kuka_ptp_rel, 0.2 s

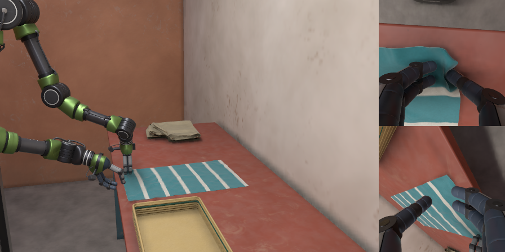R joints -25 -26 94 -90 -37 -55, 424 -162 890, 60 9 -80, -73 47 -49, 28, tips 0 -23 146, 12 22 147, -12 22 147. L joints -20 13 58 -35 -85 -65, 488 136 817, 0 -5 -100, 3 100 -5, 14, tips 0 15 145, 12 -16 146, -12 -16 146. Torso joints 807. Base. Camera 356 -1619 1539, 23 93 -28, 97 -24 0

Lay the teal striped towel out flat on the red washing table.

R: PTP_REL {A1 0.00, A2 -0.05, A3 0.04, A4 -0.03, A5 0.00, A6 0.04}
R: GRIP(28.2)
L: PTP_REL {A1 -0.06, A2 -0.06, A3 0.12, A4 0.00, A5 -0.07, A6 0.03}
L: GRIP(0.0)
L: SET_thumb({thumb_x 0.0, thumb_y -6.9, thumb_z -3.1})
L: SET_index({index_x 0.0, index_y 5.2, index_z -2.0})
L: SET_middle({middle_x 0.0, middle_y 5.2, middle_z -2.1})
